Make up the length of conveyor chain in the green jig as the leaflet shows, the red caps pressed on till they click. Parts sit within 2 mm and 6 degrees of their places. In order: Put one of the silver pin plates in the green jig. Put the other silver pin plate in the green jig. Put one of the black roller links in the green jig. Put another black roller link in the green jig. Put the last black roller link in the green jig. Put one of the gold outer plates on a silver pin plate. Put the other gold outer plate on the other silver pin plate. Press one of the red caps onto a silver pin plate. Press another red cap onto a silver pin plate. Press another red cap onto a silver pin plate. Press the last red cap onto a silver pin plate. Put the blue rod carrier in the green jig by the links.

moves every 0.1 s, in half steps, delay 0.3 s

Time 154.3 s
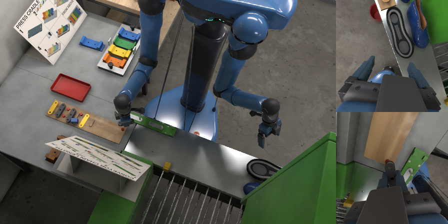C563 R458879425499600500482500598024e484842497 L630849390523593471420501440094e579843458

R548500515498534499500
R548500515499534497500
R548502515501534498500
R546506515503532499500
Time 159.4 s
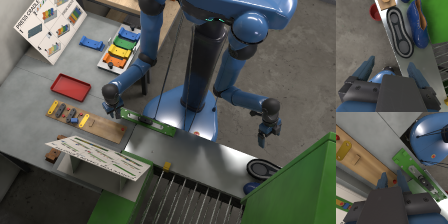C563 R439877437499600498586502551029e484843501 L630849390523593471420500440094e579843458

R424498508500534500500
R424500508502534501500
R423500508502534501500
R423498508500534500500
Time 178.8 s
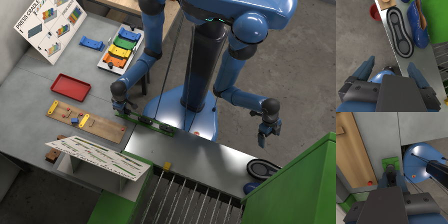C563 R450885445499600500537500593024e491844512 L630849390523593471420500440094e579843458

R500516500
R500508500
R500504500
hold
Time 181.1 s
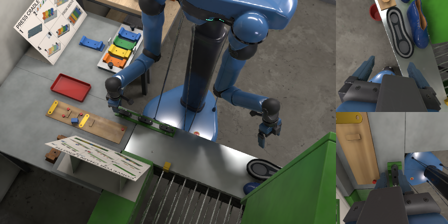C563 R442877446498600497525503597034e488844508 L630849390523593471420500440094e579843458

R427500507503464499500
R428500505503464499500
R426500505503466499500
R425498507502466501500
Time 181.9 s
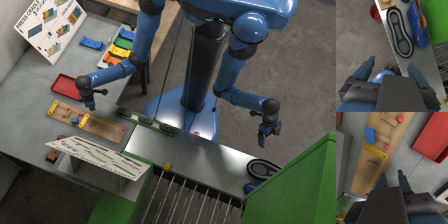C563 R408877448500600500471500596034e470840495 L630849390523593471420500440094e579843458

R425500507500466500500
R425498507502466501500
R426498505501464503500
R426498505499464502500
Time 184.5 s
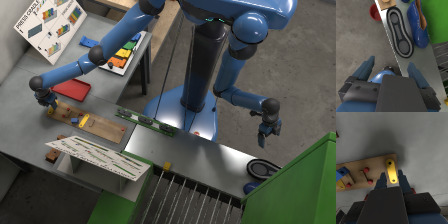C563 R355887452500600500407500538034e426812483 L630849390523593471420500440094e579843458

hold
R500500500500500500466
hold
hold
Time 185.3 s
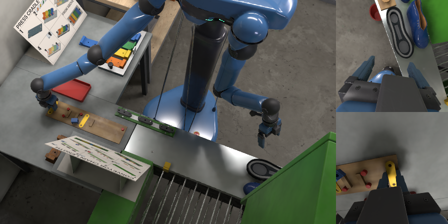C563 R355891452500600500407500538024e426811483 L630849390523593471420501440094e579843458

hold
R500482500
R504464500500502500500
R527452495500510500500
R555450490501518498500
R582466485501524498500
R601488482501530498500
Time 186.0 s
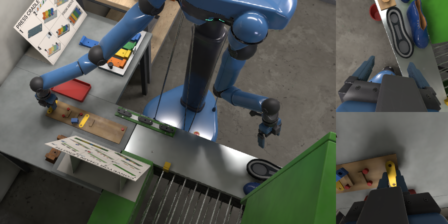C563 R355887452500600500408500538023e427813484 L630849390523593471420501440094e579843458

R608500480501534498500
R608500480501536498500
R608500480500536500500
R609502481500534500500
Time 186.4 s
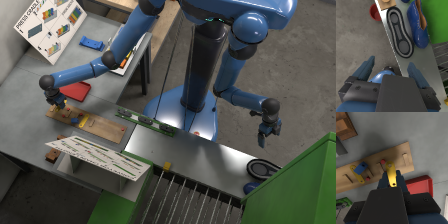C563 R372879449500600500416500554023e442826486 L630849390523593471420501440094e579843458

R609502481501534498500
R608502480499534497500
R608502480499536497500
R609500481501536498500
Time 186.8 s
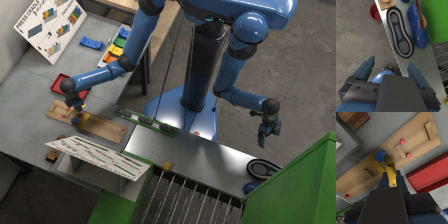C563 R395879445499600500433499574023e460836490 L630849390523593471420501440094e579843458

R609500481501534498500
R608502480499534497500
R608502480498536499500
R608500480500536500500
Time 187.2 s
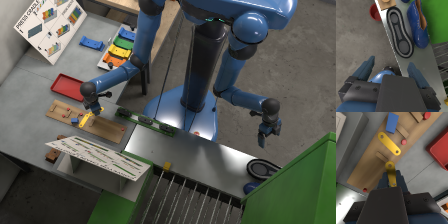C563 R419879440499600500456500590023e474841495 L630849390523593471420501440094e579843458

R608500480501534498500
R608502480499534497500
R608502480499536497500
R609500481501536498500
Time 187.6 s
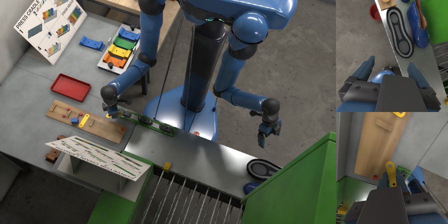C563 R443879436499600500481500598023e484843501 L630849390523593471420501440094e579843458

R609500481501534498500
R608500480498534499500
R604504478498534499500
R597506480499532497500
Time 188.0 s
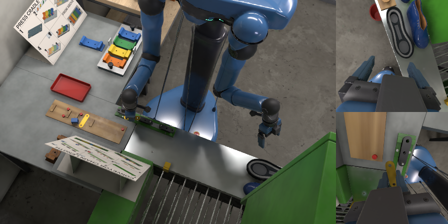C563 R467879432499600500508500600023e488843505 L630849390523593471420501440094e579843458

R571512486501524498500
R541520492501514498500
R518516496
hold
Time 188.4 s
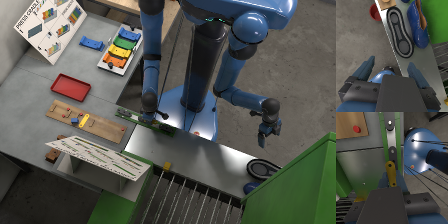C563 R490880428499600500532501595023e490843505 L630849390523593471420501440094e579843458

hold
hold
hold
hold
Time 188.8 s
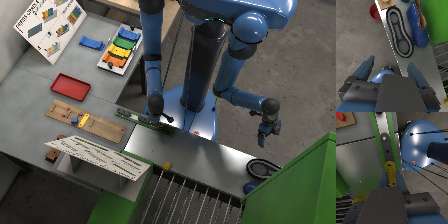C563 R495883427500600500538500592023e490843504 L630849390523593471420501440094e579843458

hold
R500504500
R502508501
R502510501
R500508500
R500510500
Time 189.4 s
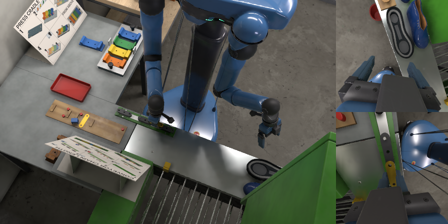C563 R495884427500600500538500592023e490843504 L630849390523593471420500440094e579843458

R500510500
R500508500
R500506500
R500504500
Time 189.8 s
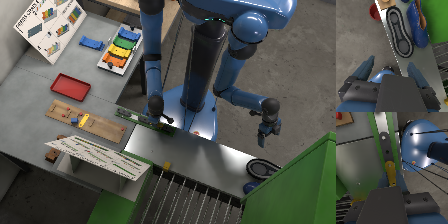C563 R495886427500600500538500592023e490843505 L630849390523593471420500440094e579843458

hold
hold
R500502500500502500510
hold
R500502500500500500500
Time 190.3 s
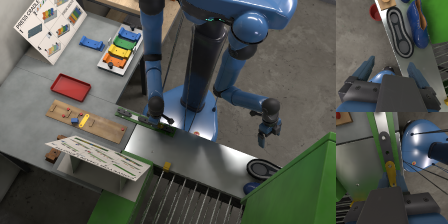C563 R495887427500600500538500592023e490843505 L630849390523593471420500440094e579843458

hold
hold
hold
hold
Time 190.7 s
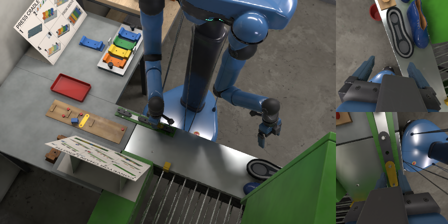C563 R495887427500600500538500592033e490843505 L630849390523593471420500440094e579843458

hold
R500482500
R496466500500498500495
R478458501496490500500
R456456503494480500500
R438470507496472500500
R427488507499468504500
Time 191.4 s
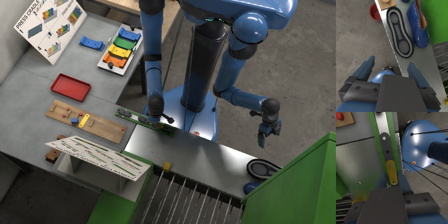C563 R495883427500600500538500593033e490843504 L630849390523593471420500440094e579843458

R421498507500464504500
R421500507501464503500
R421500507501464503500
R421500507501464503500
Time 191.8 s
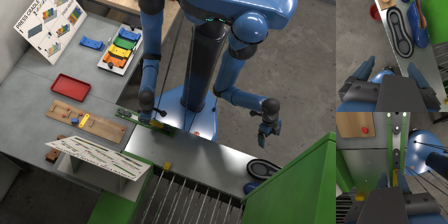C563 R482877428500600496519504598028e489843506 L630849390523593471420500440094e579843458

R421500507501464503500
R421500507501464503500
R421500507501464503500
R421500507503464503500
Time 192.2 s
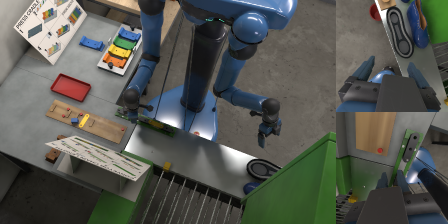C563 R464877429500600497491503600028e488843504 L630849390523593471420500440094e579843458

R421498507503464503500
R423500508502464501500
R423500508502466501500
R423500508502466501500
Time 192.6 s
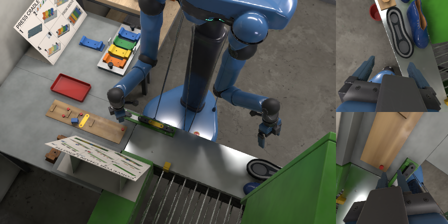C563 R447877431500600498463502593028e483843499 L630849390523593471420500440094e579843458

R423500508502464501500
R421498507502464501500
R421498507502464501500
R421500507499464502500
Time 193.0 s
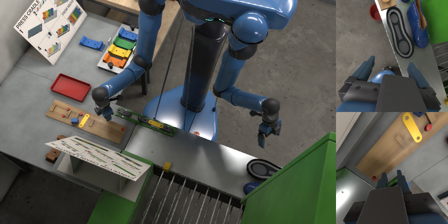C563 R429877433500600499440501580028e476841494 L630849390523593471420500440094e579843458

R423502508499464502500
R429506508500468500500
R449510505500478500500
R473514503499488502500
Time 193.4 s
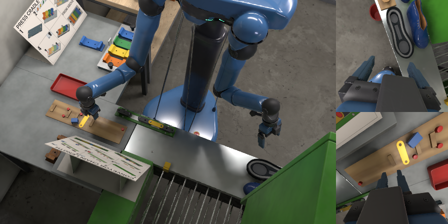C563 R411877434500600500420500560028e467838488 L630849390523593471420500440094e579843458

R489512500499494502500
R496506500
hold
R499500502500498500500
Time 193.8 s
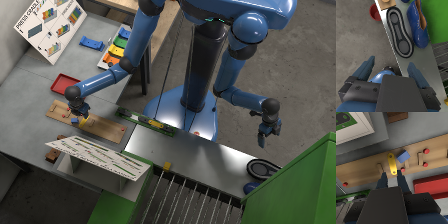C563 R400880435501600500410501545028e460835486 L630849390523593471420501440094e579843458

hold
R500500500
hold
hold
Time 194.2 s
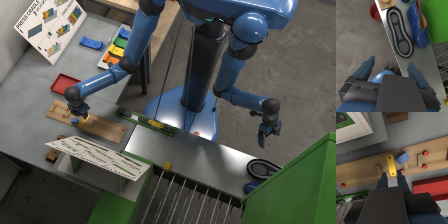C563 R399880435501600500410501543028e460835486 L630849390523593471420500440094e579843458

R503512499
R503526499501500503500
R503540499
R501546498
R500540500
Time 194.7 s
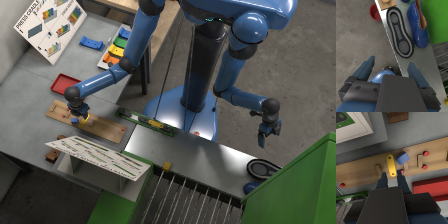C563 R399882435500600500410501543028e460835486 L630849390523593471420500440094e579843458

R500528500
R500514500
hold
hold
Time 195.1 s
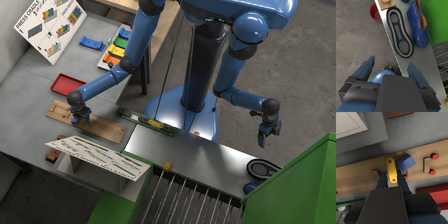C563 R399891435500600500410500543028e461835486 L630849390523593471420500440094e579843458

R500500500500500500471
hold
hold
hold
hold
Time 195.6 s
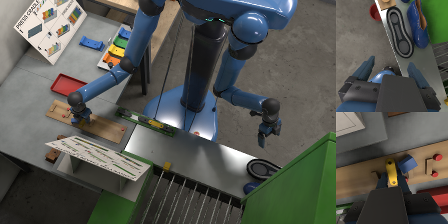C563 R399893435500600500410499543028e461835486 L630849390523593471420500440094e579843458

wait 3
R500484500
R502466501500502500500
R510448502500508500500
R523440502500514500500
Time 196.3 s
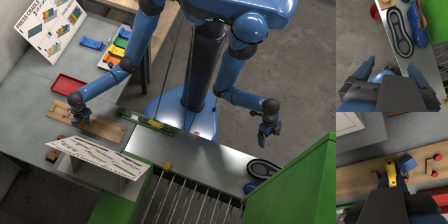C563 R399893435500600500410500543023e461835486 L630849390523593471420500440094e579843458

R540456502501524498500
R552480502501532498500
R557494502500536500500
R557500502500536500500
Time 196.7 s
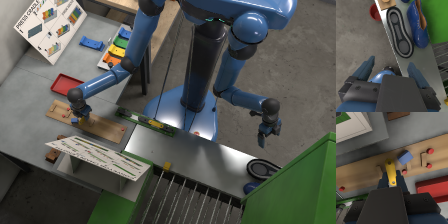C563 R402882435499600500412499548023e462836487 L630849390523593471420501440094e579843458

R557500502501536498500
R557500502501536498500
R557500502500536500500
R556500504498536499500
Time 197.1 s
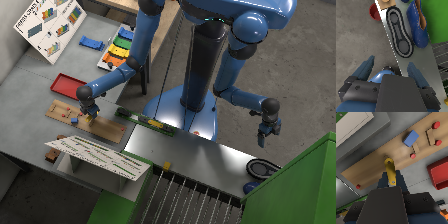C563 R414880436499600500428499569023e470839491 L630849390523593471420501440094e579843458

R556500504498534499500
R557500502500534500500
R557500502501536498500
R557500502501536498500
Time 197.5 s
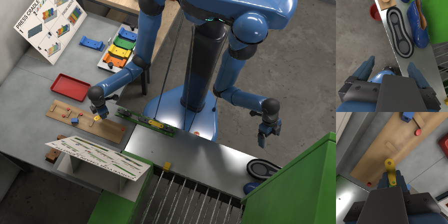C563 R427880436499600500450500587023e477841495 L630849390523593471420501440094e579843458

R557500502500536500500
R555498501500536500500
R556500504501536498500
R556500504499536497500
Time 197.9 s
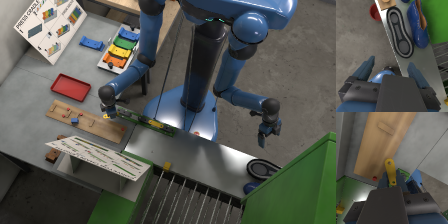C563 R439880437500600500476499597023e483843500 L630849390523593471420501440094e579843458

R557500502498536499500
R557500502500536500500
R555502501500536500500
R552506502500534500500
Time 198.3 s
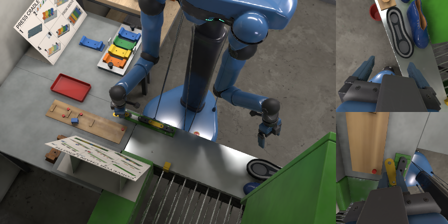C563 R452880437500600500504500600023e487843505 L630849390523593471420501440094e579843458

R540512502500526500500
R527518501501516498500
R513512500499508497500
hold
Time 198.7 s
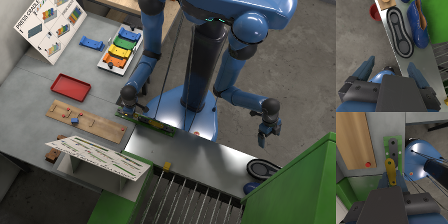C563 R464880438499600500531500595023e490844510 L630849390523593471420501440094e579843458

R500500500
hold
hold
hold
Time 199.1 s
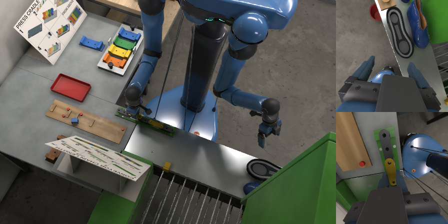C563 R468883438500600500538500592023e490844512 L630849390523593471420501440094e579843458

hold
R499502502
R501506503
R502508501
R500510500
R500510500
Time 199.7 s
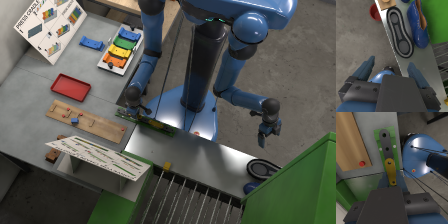C563 R468883438500600500538500593023e490844512 L630849390523593471420500440094e579843458

R500510500
R500510500
R499508502
hold
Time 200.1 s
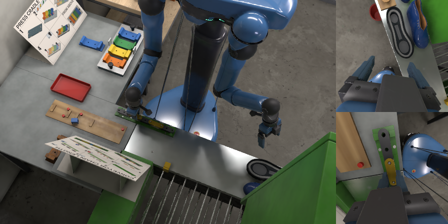C563 R468885438500600500538500593023e490844513 L630849390523593471420500440094e579843458

hold
R500502500500500500510
hold
hold
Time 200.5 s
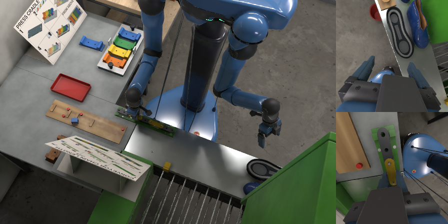C563 R468887438500600500538500593023e491844513 L630849390523593471420500440094e579843458

hold
hold
hold
R500486500
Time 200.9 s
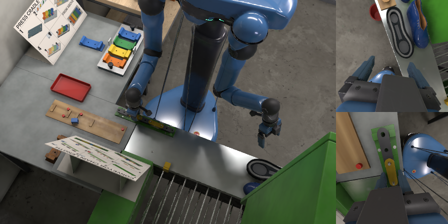C563 R468887438500600500538500593033e491844513 L630849390523593471420501440094e579843458

R498472499500500500492
R489460490497500501500
R477456477495498502500
R458466457
R443486445500496500500
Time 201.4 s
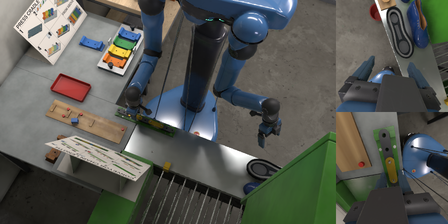C563 R468883438500600500538500593033e490844512 L630849390523593471420500440094e579843458

R440500444504496500500
R445506448504498500500
R464512465503498499500
R483516483
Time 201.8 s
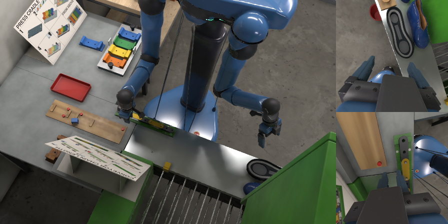C563 R458877428500600498536502593025e487843502 L630849390523593471420500440094e579843458

R494510493
R498504499499500502500
hold
R502500501
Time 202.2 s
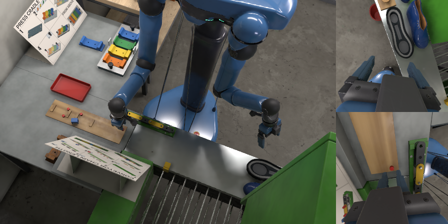C563 R451880421501600500534499594025e482841492 L630849390523593471420501440094e579843458

hold
hold
hold
R500510500
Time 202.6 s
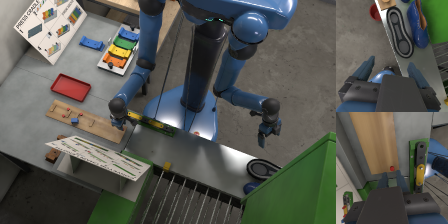C563 R451881421500600500534500594025e482841492 L630849390523593471420501440094e579843458

R502524501
R502538501
R500544500
R500538500
R500526500
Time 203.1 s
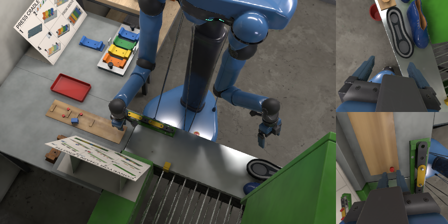C563 R451883421500600500535500594025e482841493 L630849390523593471420500440094e579843458

R500512500
hold
hold
R500498500500500500474
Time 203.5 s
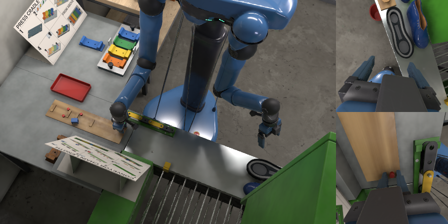C563 R451891421500600500535500594025e483842494 L630849390523593471420500440094e579843458

hold
hold
R500500500
hold
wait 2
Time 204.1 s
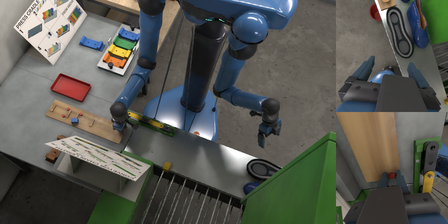C563 R451892421500600500535500594019e483842494 L630849390523593471420500440094e579843458

hold
R500484500
R502464501
R513446500
R527440501
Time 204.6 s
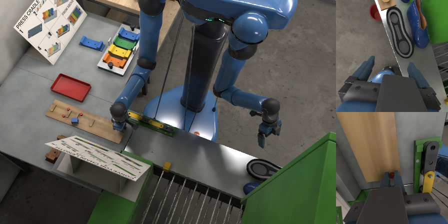C563 R451891421500600500535500594015e483842494 L630849390523593471420500440094e579843458

R559458502
R590482505
R604494506
R606498507
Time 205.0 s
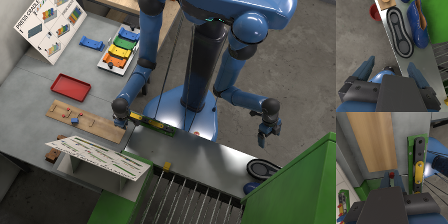C563 R456880421500600500535500594015e483842493 L630849390523593471420501440094e579843458

R606502507499500497500
R604502506
R600504505
R592508504
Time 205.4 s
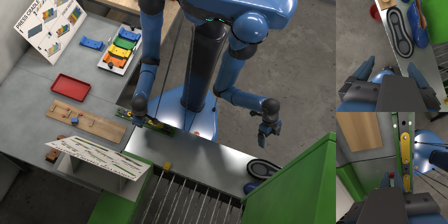C563 R478879423499600500534500594015e488843498 L630849390523593471420501440094e579843458

R564516504
R535520502
R515514501
hold
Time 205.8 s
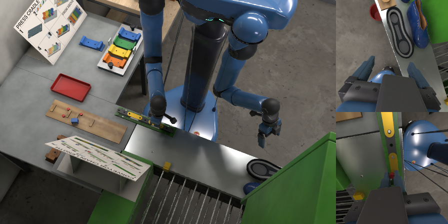C563 R499880424500600500534501594015e491843500 L630849390523593471420501440094e579843458

R500500500
hold
hold
hold
